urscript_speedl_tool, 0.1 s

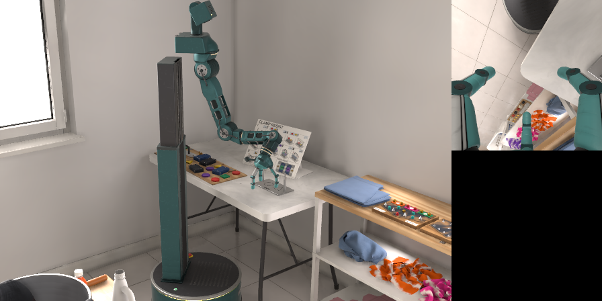R 188 1130 2819, 0 100 0, 79 0 62, 119, tips 0 -69 153, 58 34 153, -58 34 153. Base. Camera 1288, 0 32 95, 100 0 0

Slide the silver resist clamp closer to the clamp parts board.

speedl(in_tool([0.024, 0.086, -0.024, -0.01, 0.02, -0.69]), a=5)
rq_move(62)
set_thumb([0.000, 0.009, 0.000])
set_index([-0.027, -0.010, 0.000])
set_middle([0.027, -0.010, 0.000])
set_base([0.000, 0.000, 0.00])
